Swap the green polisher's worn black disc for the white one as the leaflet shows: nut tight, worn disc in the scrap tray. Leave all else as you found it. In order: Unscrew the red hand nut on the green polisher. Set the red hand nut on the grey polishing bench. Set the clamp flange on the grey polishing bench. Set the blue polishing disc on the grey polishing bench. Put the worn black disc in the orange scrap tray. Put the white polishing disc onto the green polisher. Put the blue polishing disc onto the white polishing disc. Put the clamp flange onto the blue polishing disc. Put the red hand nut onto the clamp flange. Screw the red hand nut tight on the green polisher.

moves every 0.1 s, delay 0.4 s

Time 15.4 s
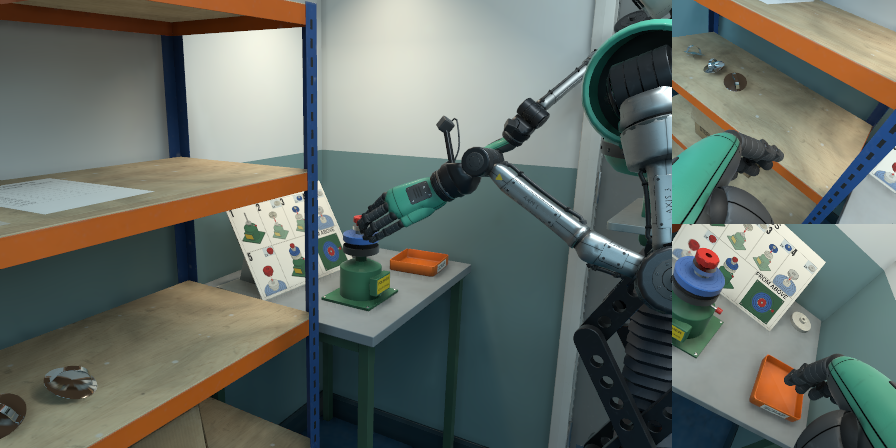C514 R602567622500600500421500561096t515488623i521606624m504606625r487607622l472604602e690470621 L527563513481564574594490532096t515512623i521394624m504394625r487393622l472396602e620569439

hold
B502503505
B506510516
B511521533
B516532548
B521541561
B523546570
B524549576
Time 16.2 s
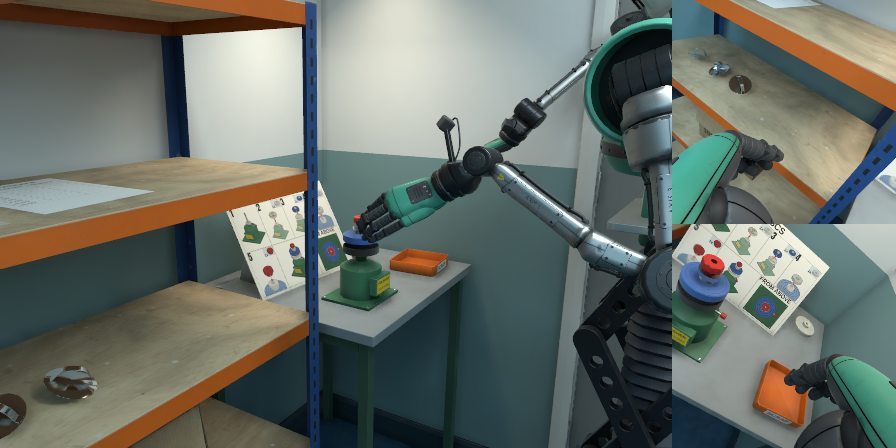C514 R597567620500600499419500559096t515488623i521606624m504606625r487607622l472604602e687470621 L525562509479565573593491535096t515512623i521394624m504394625r487393622l472396602e620569438

B524549576
B523547572
B520541563
B517533551
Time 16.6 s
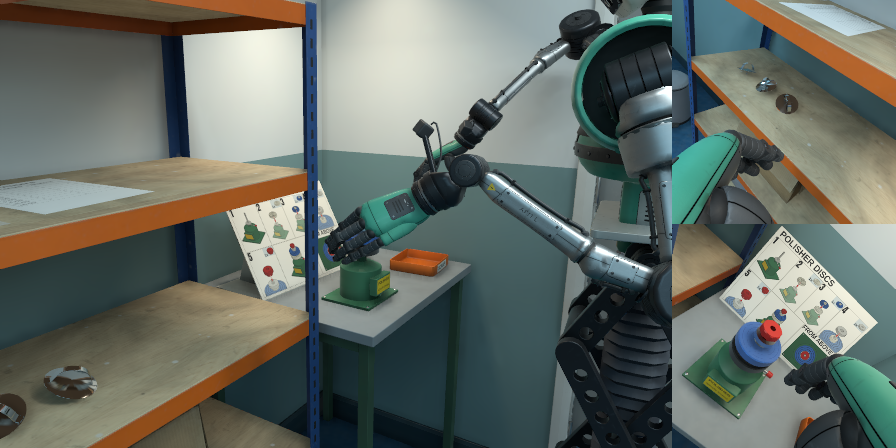C514 R561567599500600500410500544096t515488623i521606624m504606625r487607622l472604602e654470617 L509564477467565569586490551096t515512623i521394624m504394625r487393622l472396602e617569425

B512522535
B507511518
hold
hold
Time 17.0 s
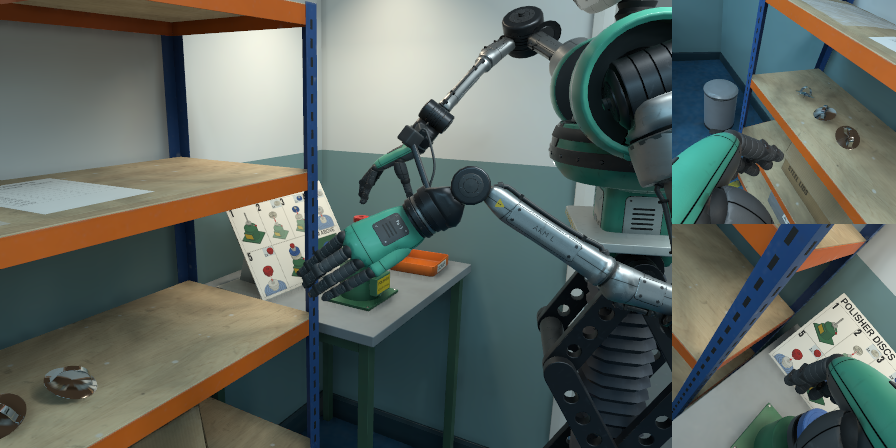C514 R528567570501600500404501526096t515488623i521606624m504606625r487607622l472604602e614470605 L500564441455564561575490566096t515512623i521394624m504394625r487393622l472396602e616569410

hold
hold
hold
hold
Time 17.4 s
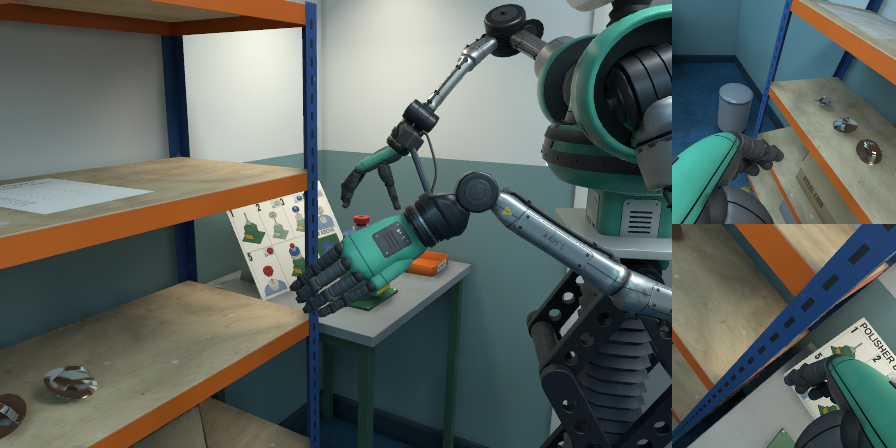C514 R521567562500600500402500522096t515488623i521606624m504606625r487607622l472604602e601470600 L499563432452564559572490569096t515512623i521394624m504394625r487393622l472396602e616569405

hold
hold
hold
hold
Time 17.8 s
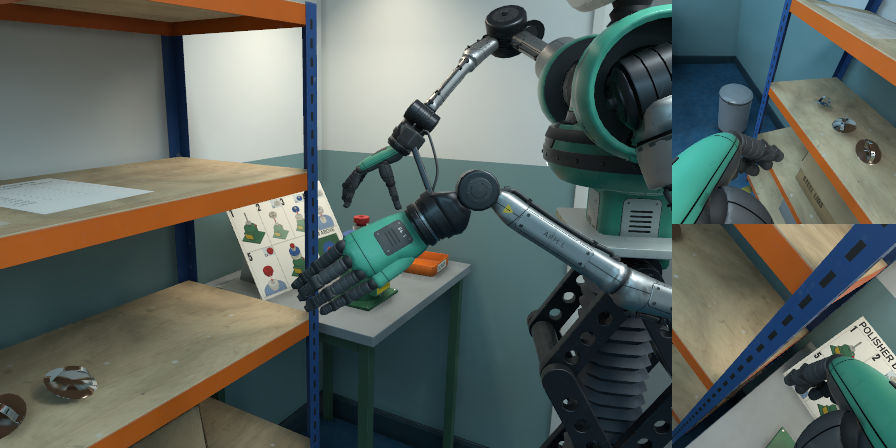C514 R521567562500600500402500522096t515488623i521606624m504606625r487607622l472604602e602470600 L499563432452564559571490569096t515512623i521394624m504394625r487393622l472396602e616569405

hold
R499504499e501507502 L499504499e500507507
R500510500e501515504 L500510500e500514513
R501517501e502523504 L500517501e500522515
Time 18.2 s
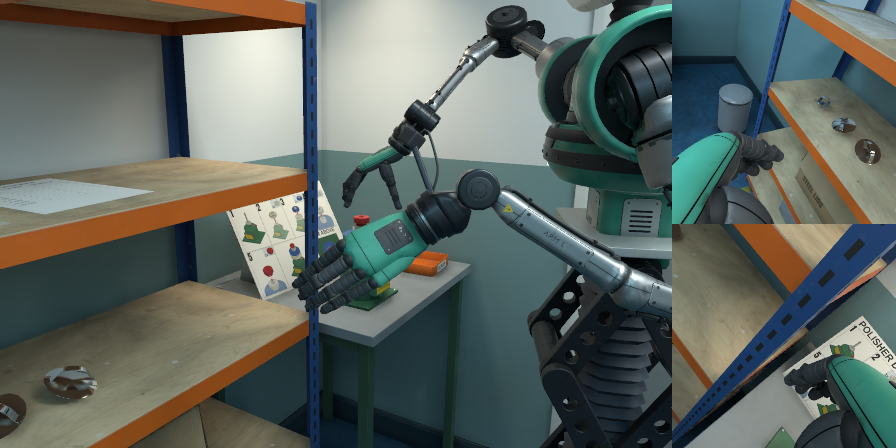C514 R521567563500600500402500522096t515488623i521606624m504606625r487607622l472604602e602470600 L500563432451564559572490569096t515512623i521394624m504394625r487393622l472396602e616569405

R500521500e501527504 L500521501e500526514
R500526500e500530504 L500525500e501528515
R500529500e498531504 L500528499e502527514
R500526500e499529504 L500525500e500526511
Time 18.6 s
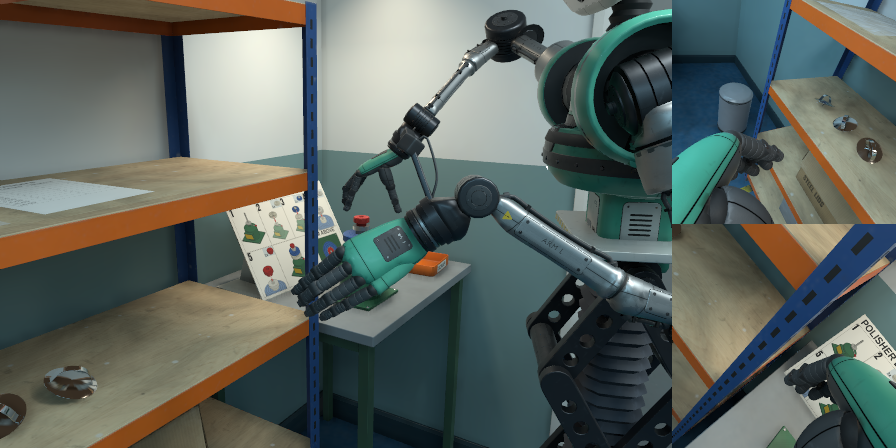C514 R521570563500600500402500522096t515488623i521606624m504606625r487607622l472604602e602472601 L500566432452565559572490569096t515512623i521394624m504394625r487393622l472396602e616571407

R500524499e499528504 L500524500e499525509
R500522500500500500500e500527504 L500522500500500500500e499525508
R500523500e499526503 L500524500e499524507
R500523500e499526503 L500523500e499524507
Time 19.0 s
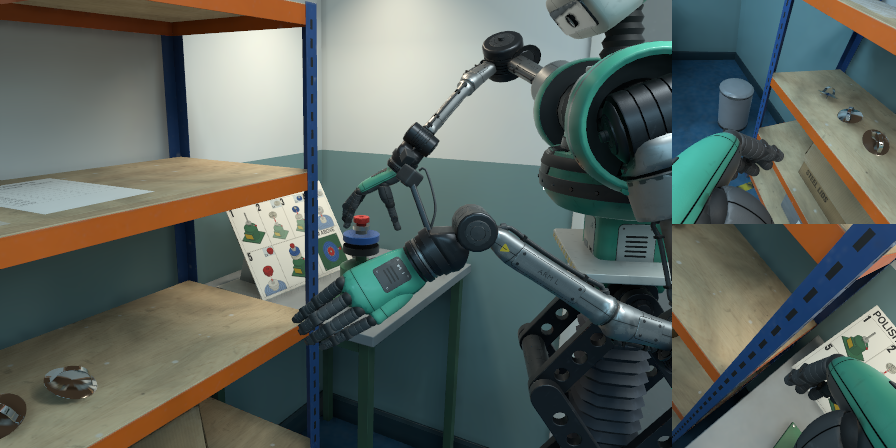C514 R521580563500600500402500522096t515488623i521606624m504606625r487607622l472604602e602484602 L500577432452565559572490569096t515512623i521394624m504394625r487393622l472396602e617581413

R500523500e499527504 L500525500500500499500e499524506
R500521500e500526504 L500525500e499523504
R500521500e500526504 L499527500499500498500e499523501
R500522500500500499500e499526504 L499529500499500498500e499522500
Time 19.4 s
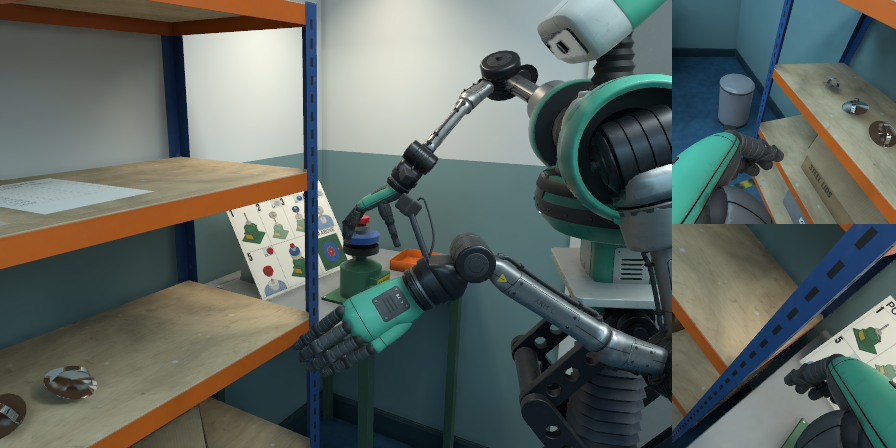C514 R521590563501600500402501522096t515488623i521606624m504606625r487607622l472604602e601495604 L500587432452565559572490569096t515512623i521394624m504394625r487393622l472396602e617591417

R500522500e499527504 L499531500499500498500e499522500
R500523500e500527504 L499533500500500498500e500522500
R500523500e500528505 L499533500500500497500e499523500
R500523500e500528505 L499533500499500497500e499522500
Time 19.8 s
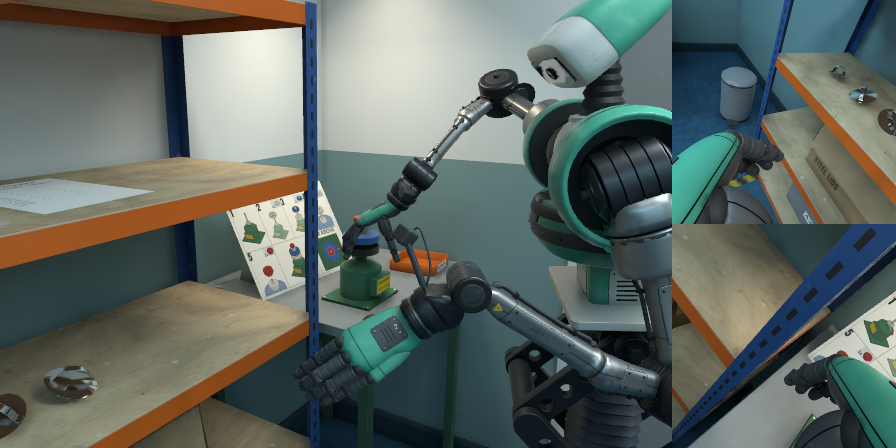C514 R521599563500600500402500522096t515488623i521606624m504606625r487607622l472604602e601506605 L499597432453566559571489569096t515512623i521394624m504394625r487393622l472396602e617601418

R500522500e500528505 L500533500499500497500e499521500
R500520500e501527505 L500533500499500497500e500521500
R500517499500500501500e503526505 L500528500500500497500e498522499
R500511499e505523504 L500520500e496520499
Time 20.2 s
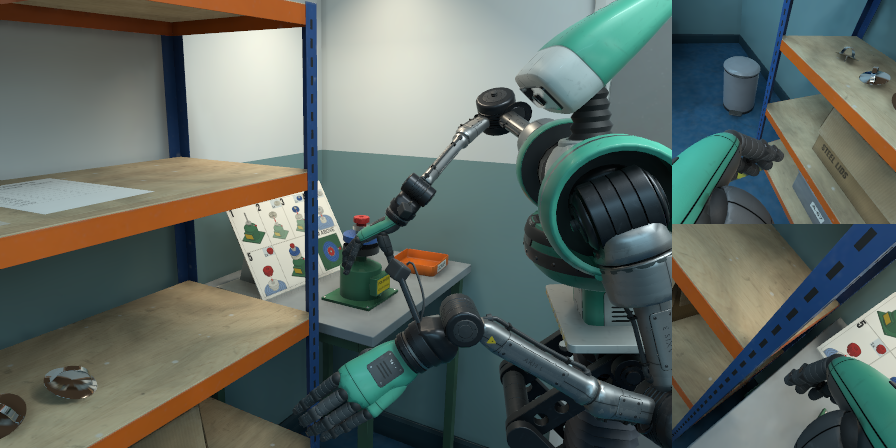C514 R521608563501600500402501522096t515488623i521606624m504606625r487607622l472604602e601517607 L499611432456568558571487569096t515512623i521394624m504394625r487393622l472396602e617610418

R500505500e504514503 L500511500500500499500
L500504500
hold
hold
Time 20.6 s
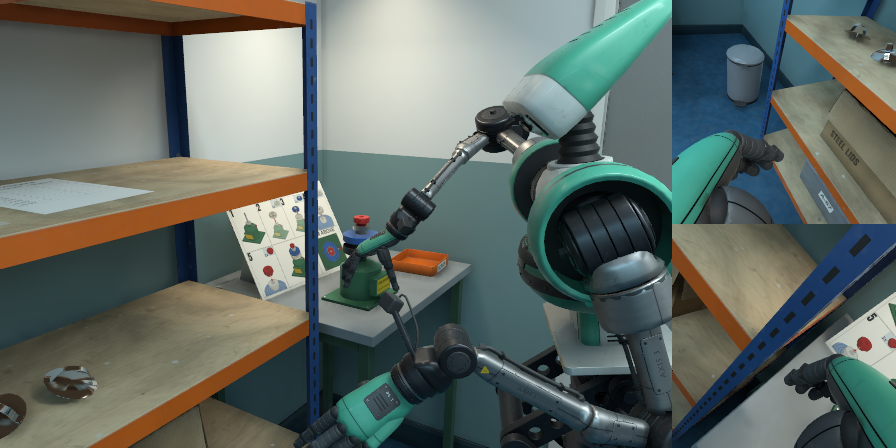C514 R521616563500600500402500522096t515488623i521606624m504606625r487607622l472604602e602528609 L499623432458570558570485569096t515512623i521394624m504394625r487393622l472396602e616618418

hold
hold
hold
Rr500498500
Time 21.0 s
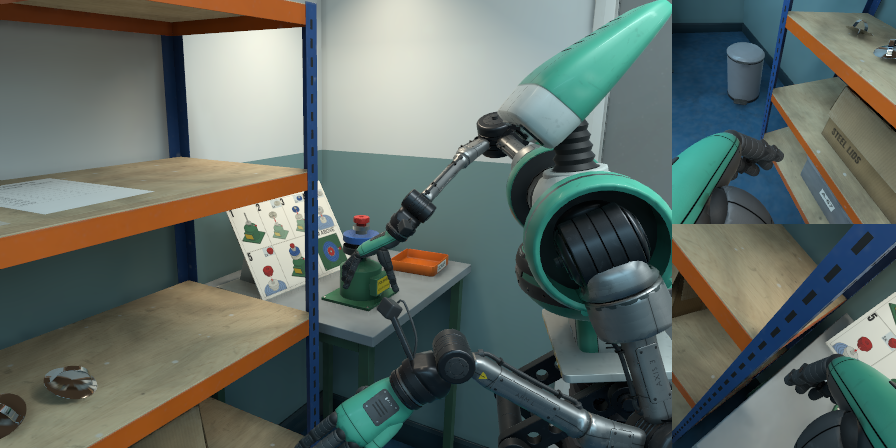C514 R521616563500600500402500522096t515488623i521606624m504606625r487607622l472604602e603531610 L499624432459570558570484569096t515512623i521394624m504394625r487393622l472396602e615622418

Ri501500500m501500500r500475500l501490505
Ri502500500m502500500r501445484l504460505
Ri502500500r502441458l507438483
Rr502463446l506449456
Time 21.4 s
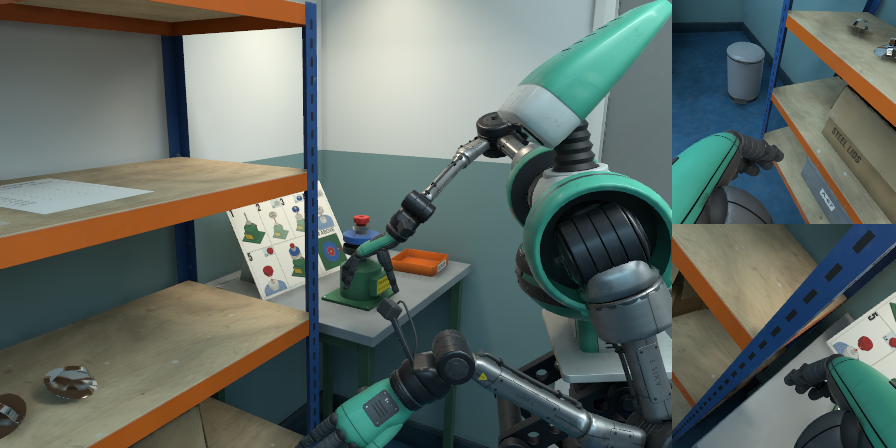C514 R521617563500600500402500522096t515488623i521606624m504606625r487607622l472604602e603531610 L499625432459570558570484569096t515512623i521394624m504394625r487393622l472396602e615621418

Rr501488463l503477457
Rl500498474
Rr500501497l500500494
R501498502t500503501i500494501m500497500l500501496
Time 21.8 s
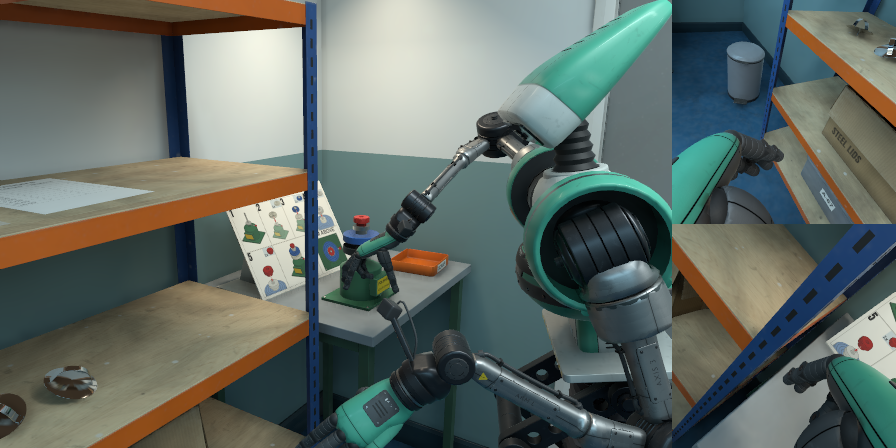C514 R521617563500600500402500522096t515488623i523605624m506606625r489544592l477549597e603531610 L499625432459570558570484569096t515512623i521394624m504394625r487393622l472396602e615621418

R501490510501500502500t500509501i500488501m500491500
R502480519503500504500t500512501i501486501m500488500r500500499
R504470529504500506500t500511500i501488500m500488500
R505465533505500506500t500511500i500490500m500488500l501500500
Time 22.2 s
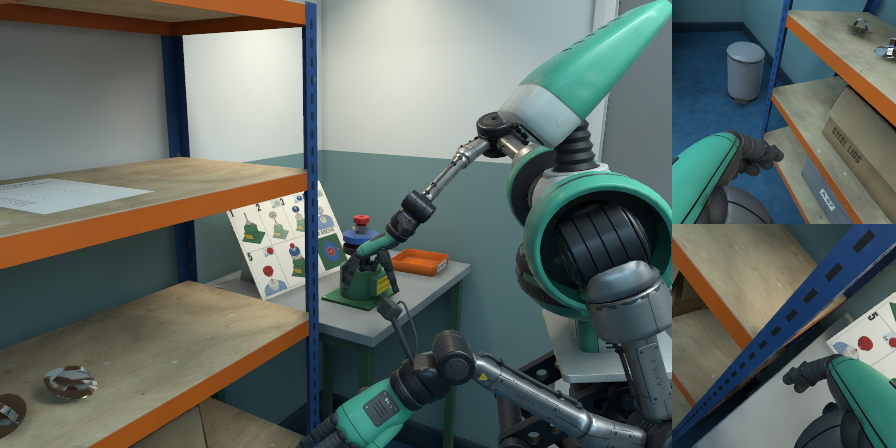C514 R521617563500600500402500522096t515488623i523605624m506606625r490540567l478538562e603531610 L499625432459570558570484569096t515512623i521394624m504394625r487393622l472396602e616621418

R504465532505500506500t500506500i500496500m500489500
R503468529505500505500t500507500i500497500m500495500e529583499
R503468530505500505500t500504500e521576493
R505465536506500506500t500514499i499493499m500496499r500500498l500500499e515554488
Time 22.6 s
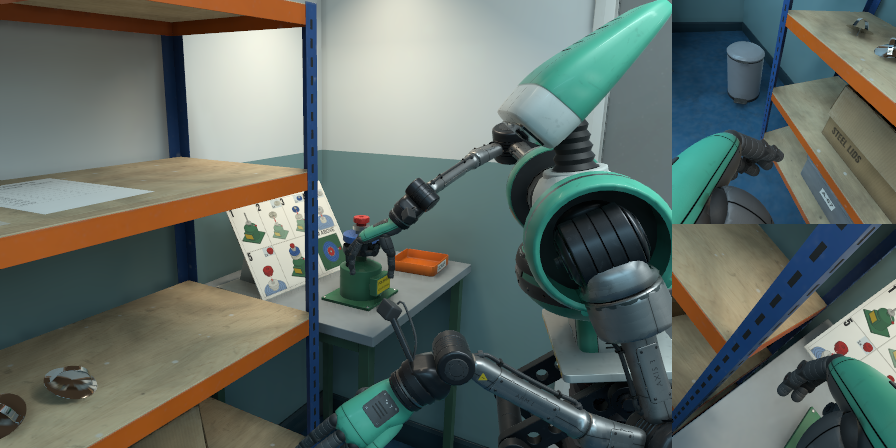C514 R522608571494600504403493522074t515501624i524588626m506592625r490540566l478539559e613536612 L499625432459570558570484569096t515512623i521394624m504394625r487393622l472396602e616621418

R505462539506500507500t500502500i500499500m500499500r501500500l500499500 L500500500
R505459540507500507500m500499500r500500501l500500501
R505460539507501507500r500500501l500500501
R504462538506501507500
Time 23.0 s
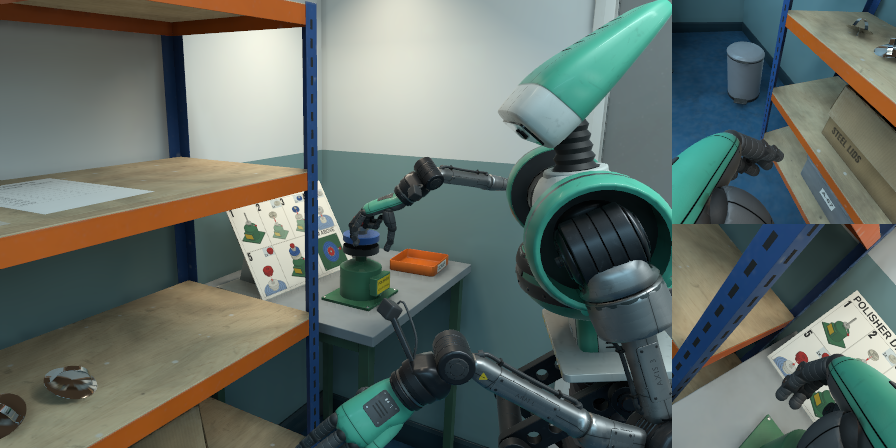C514 R522594584485598510404484521060t515509624i524584626m506585625r490540566l479539559e627566613 L499625432459570558570484569096t515512623i521394624m504394625r487393622l472396602e616621418

R503466533505500506500
R503472527504500505500
R502481518503500504500
R501491509
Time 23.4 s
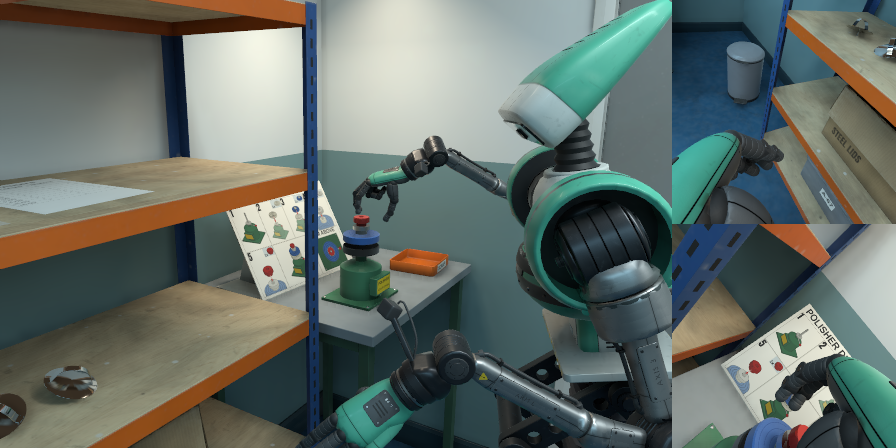C514 R524578600476595518406472519057t515511624i524583626m506583625r490540566l478539560e630577609 L499625432459570558570484569096t515512623i521394624m504394625r487393622l472396602e616621418

hold
hold
R500500499
R500501500500501499500
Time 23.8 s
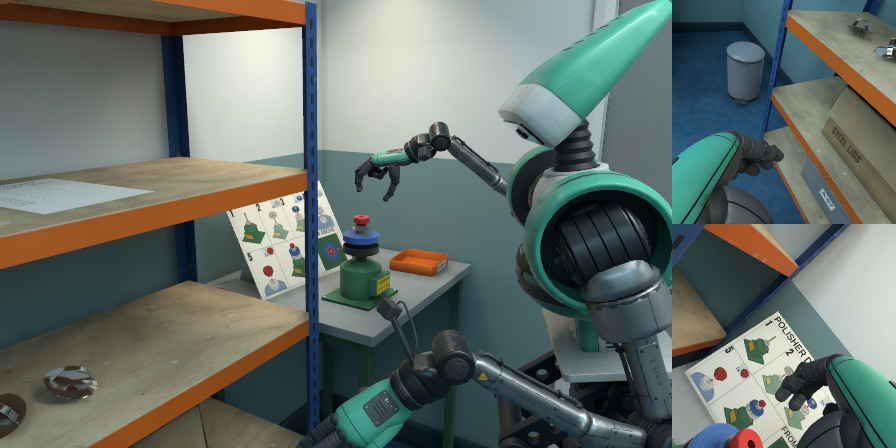C514 R524568610469592522408465517058t515511624i524583626m506583625r490540566l478539560e630579608 L499625432459570558570484569096t515512623i521394624m504394625r487393622l472396602e616621418

R496506504496505496500
R491511509493509493500
R488514512491511491500
R488516512490512491500
R489516511490512491500
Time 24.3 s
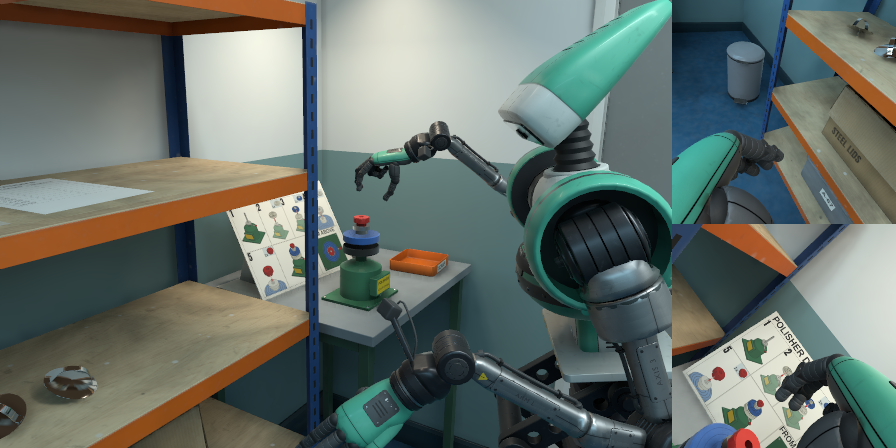C514 R524568610470593523408466518058t515511624i524583626m506583625r490540566l478539560e630579608 L499625432459570558570484569096t515512623i521394624m504394625r487393622l472396602e616621418

R490517510490512491500
R492517510490512491500
R493519508491512492500
R496519505494509495500
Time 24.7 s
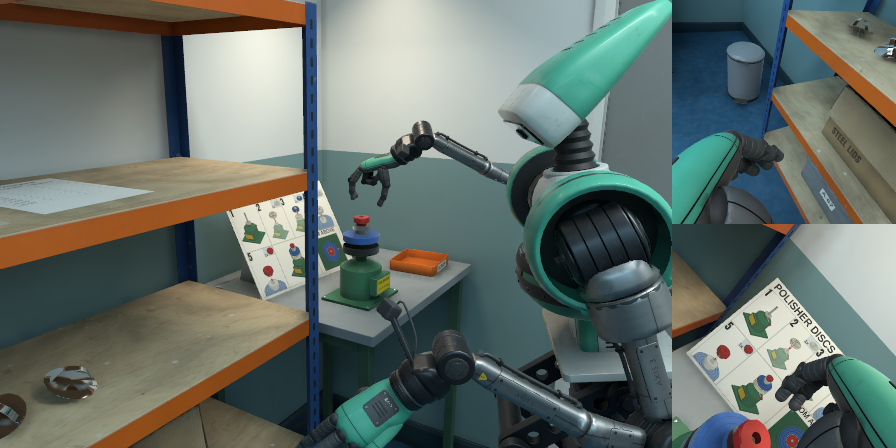C514 R520574614485598514409481536058t515510624i524583626m506583625r490540566l478539560e627567612 L499625432459570558570484569096t515512623i521394624m504394625r487393622l472396602e616621418

R498518502496508497500t500501500
R500512500498522499500t500506500i500498500m500498500r500500499l501500499e489479498
R500505500500541500500t500501500i500499500r500499500l501500500e477458494
R500500499501552500500i500499500r500499500
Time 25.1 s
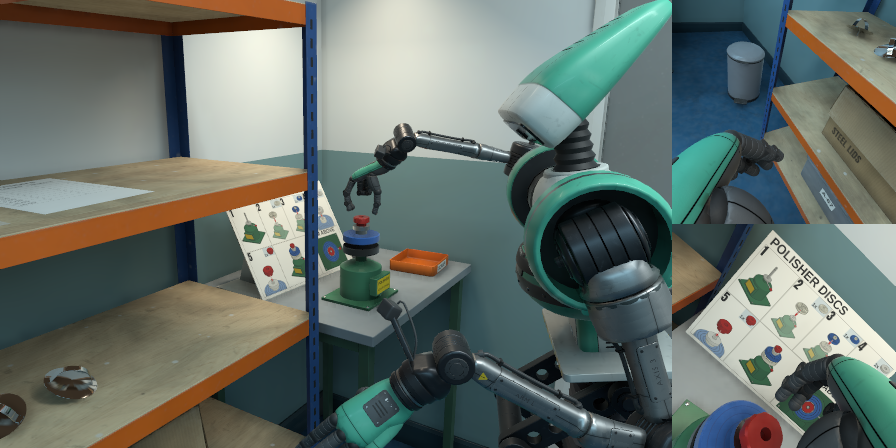C514 R518582617499600502415498552058t515510624i524583626m506583625r490540566l478539560e624549614 L499625432459570558570484569096t515512623i521394624m504394625r487393622l472396602e616621418

R499500499501554500500r500500501
R499501499501554500500
R499501499500555500500
R500500500500555500500
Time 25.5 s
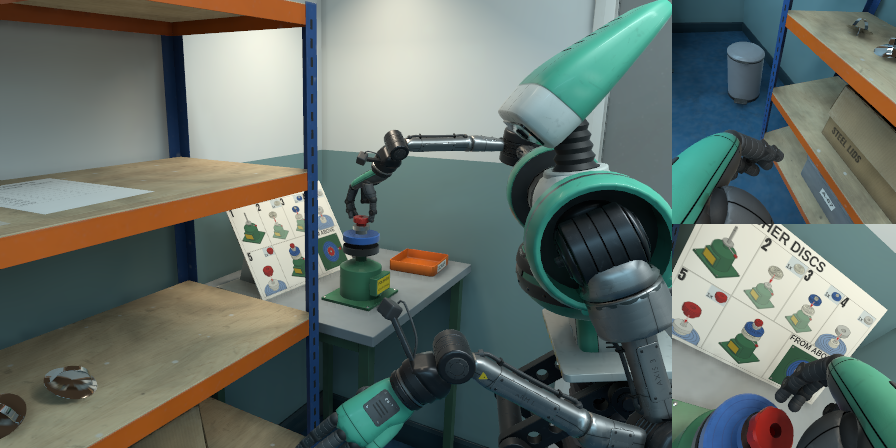C514 R518586618500600500441501580054t515513624i524582626m506582625r490540566l479539560e619539613 L499625433459570558570484569096t515512623i521394624m504394625r487393622l472396602e616621418

R500500500500551500500
R500500499500533500500
R500500499500514500500
hold
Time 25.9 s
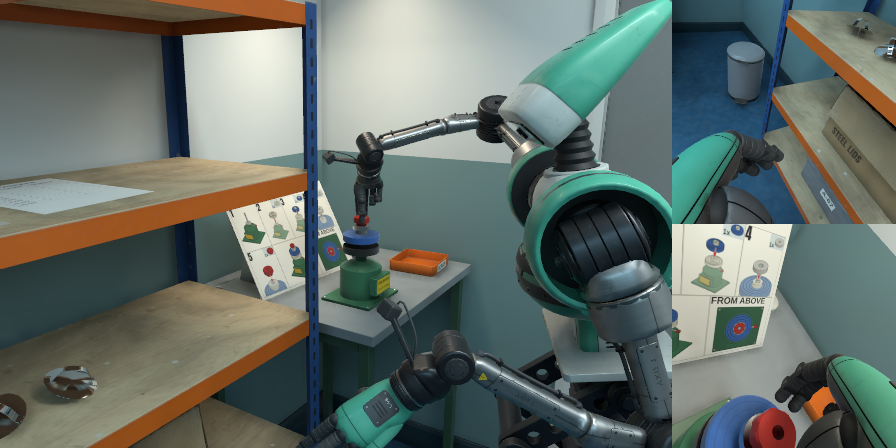C514 R518587617500600500512500599055t515512624i524582626m506581625r490540567l479539560e600521605 L499625432459570558570484569096t515512623i521394624m504394625r487393622l472396602e616621418

hold
hold
R500500501500499500500t500506500i500494500m501495500
R500500501500498500500t500511500i500489500m501489500
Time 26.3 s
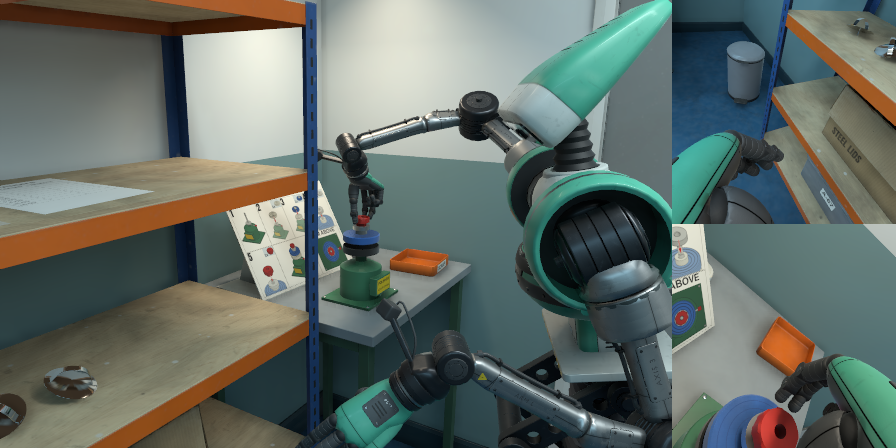C514 R517587617500600500549500587055t515512624i524582626m506581625r490540567l479539560e588519599 L499625432459570558570484569096t515512623i521394624m504394625r487393622l472396602e616621418

Rt500512500i500488500m500488500
R500500500500498500500t500503500i500499500m500499500r500500499
R500500500500498500500t501512498i499497499m500498499r500500497l500500498
R500500500500494500500t502525493i498491497m500492496l500500497
R500500501500476500500t502531490i498486496m499487495r500500497l501500497
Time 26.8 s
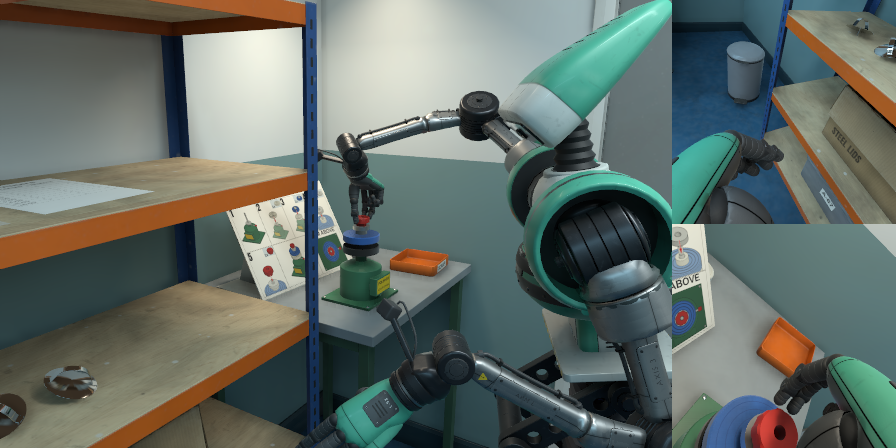C514 R517587617500600500548500588045t515517624i524576626m507576625r490540567l479539560e588519600 L499625432459570558570484569096t515512623i521394624m504394625r487393622l472396602e616621418

R501499502500456500500t502529491r500500497l501501497
R501499502500443500500t502532490i499483496m500485495r500500497
R501499502500440500500r500500497l500500498
R501499501500440500500m500486496r500500497l500500498
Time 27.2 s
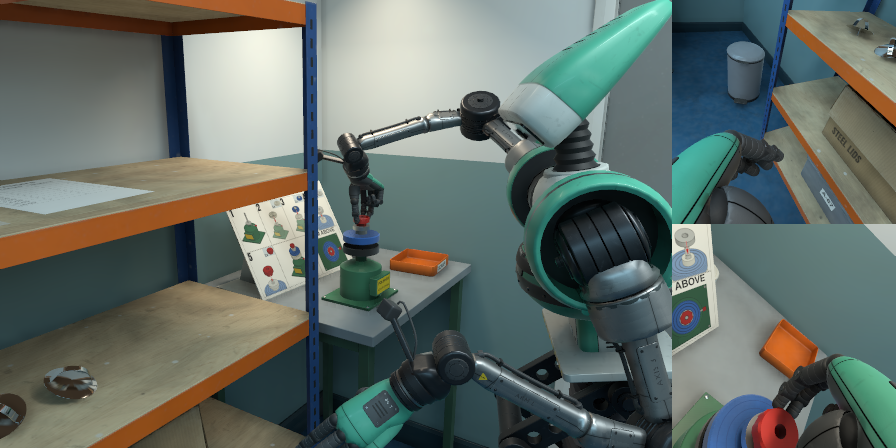C514 R517587617500600500544500590037t515520624i523573625m507573625r490540564l479539558e589519600 L499625432459570558570484569096t515512623i521394624m504394625r487393622l472396602e616621418

R501500501500440501500i498485496l500500498e551560520
R501500501500440501500t500533489r500501497l500501498
R501500501500441501500
R500500500500443501500
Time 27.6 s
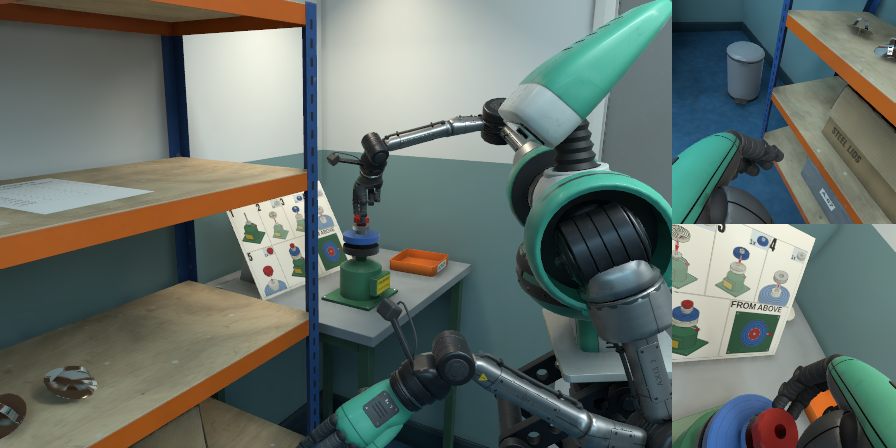C514 R517587617501600499477501597036t516520624i524571625m506571624r490540561l479540555e606524608 L499625432459570558570484569096t515512623i521394624m504394625r487393622l472396602e616621418

R500500500500444501500t499531490i498483496r500501499l500501499
R501501501500445500500
R501500501500446500500
R502500502499447500500r499501499l500501499e476461498
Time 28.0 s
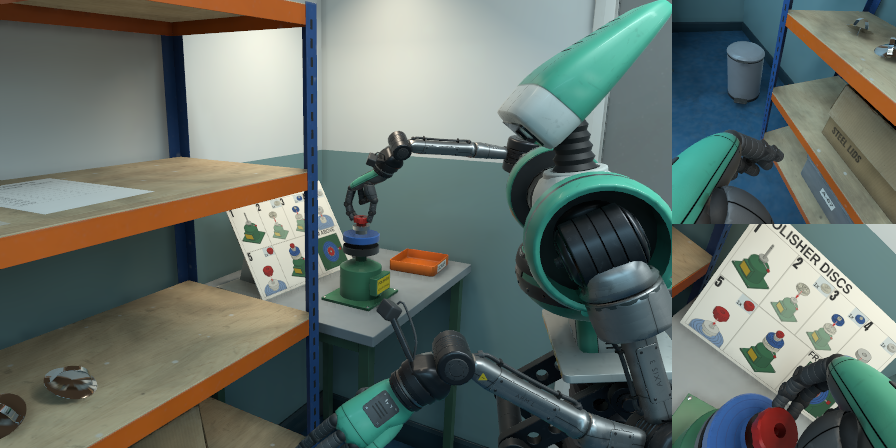C514 R517587617501600500414501550036t517521624i524572625m506572625r490541558l479541552e623548614 L499625432459570558570484569096t515512623i521394624m504394625r487393622l472396602e615622418

R501500502499447500500
R501500502499445500500
R500500501500443500500
R500500501500440500500
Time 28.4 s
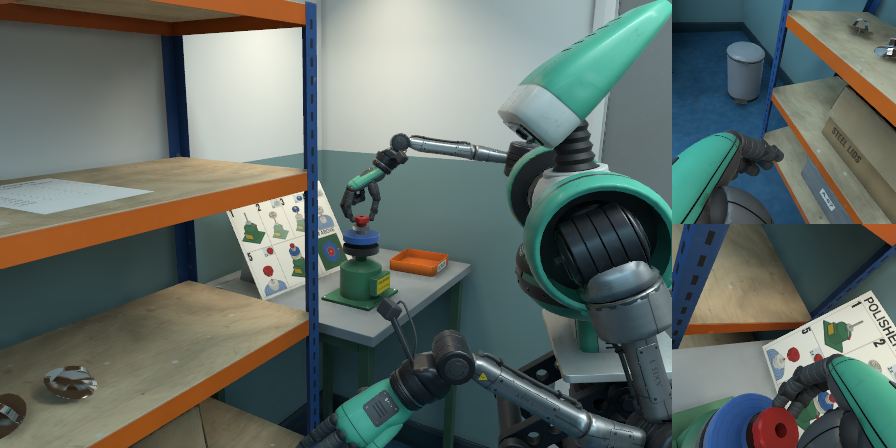C514 R517587617501600501403501477036t515522624i524573625m506572625r490541557l478541552e622546614 L499625432459570558570484569096t515512623i521394624m504394625r487393622l472396602e615622418

R500499500499439500500t501528491r500501500
R500500500499446500500t501519495i499488498m500489497
R500500499499468500500t501504499i500497499m500497499r500500499
R500499500500495500500t501500500i500501500m500501500r500499500
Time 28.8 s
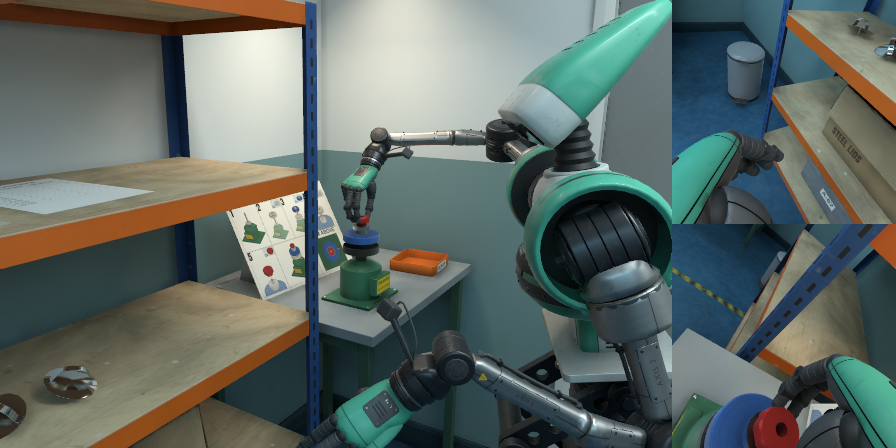C514 R518587617501600501444501417036t515523624i524573625m506573625r490542556l478542551e605534611 L499625432459570558570484569096t515512623i521394624m504394625r487393622l472396602e616621418

R501500501501526499500t500499500i500502500m500502500
R501500501501548499500t500499500i500502500m500502500e554504520
R502500501500559500500t500498500i499502500m500502500
R501499501500560501500t500493500i499506500m500506500r500499502l500499501
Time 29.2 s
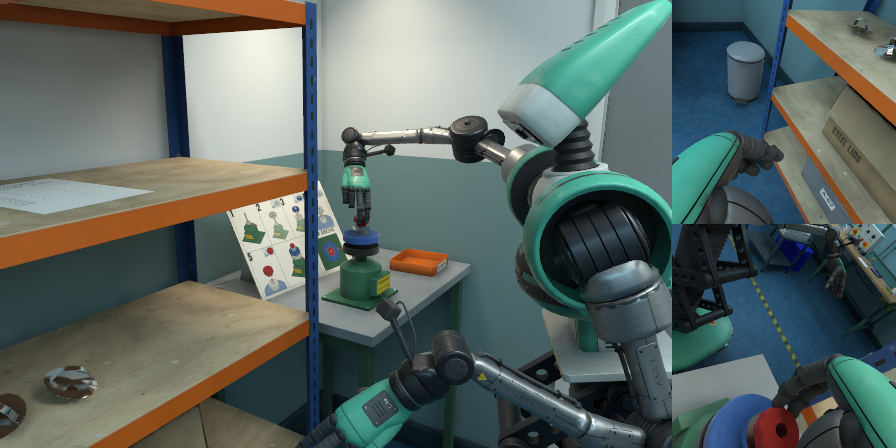C514 R517587617500600499509499400037t515521624i524573625m506573625r490543556l478542551e584534604 L499625432459570558570484569096t515512623i521394624m504394625r487393622l472396602e616621418

R500499500500559501500t500494500i499506500m500506500r500499504l501497503
R499499499500557501500i500505500r500499507l501497504
R499499498500555501500i500501500m500499500l501499505
R499499498500554501500i500498500r500499503
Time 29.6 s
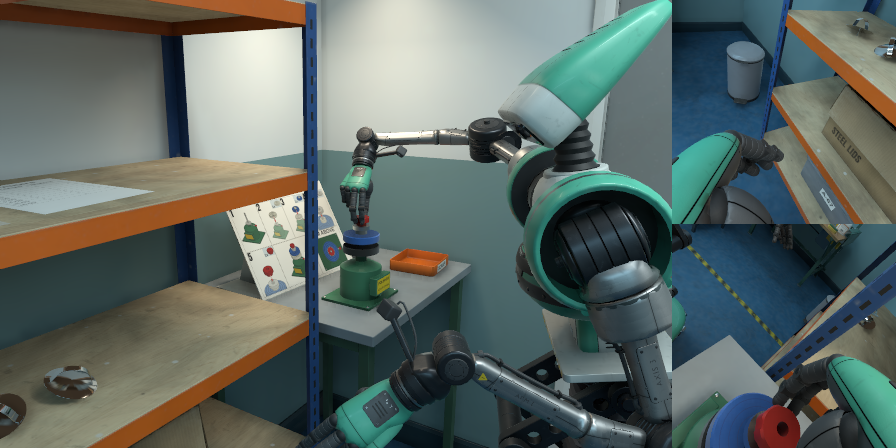C514 R518587618501600501458501409042t515519624i524576625m506577625r490542556l478542551e600535610 L499625432459570558570484569096t515512623i521394624m504394625r487393622l472396602e616621418

R499499499501555501500r500500502l500500502
R499499499501556501500i500498500r500500502l500500502
R499498500501556501500r500500502
R499498500501557500500r500500502l500500502
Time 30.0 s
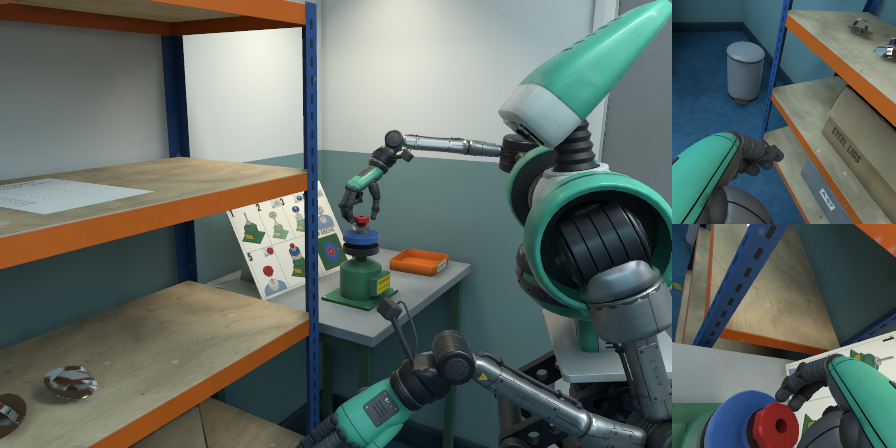C514 R518587618502600500406502466054t515514624i524583625m506582625r490540562l479539555e621546614 L499625432459570558570484569096t515512623i521394624m504394625r487393622l472396602e615621418

R500499500501558500500
R500499500501559500500
R500500500501560499500
R499499500501561499500
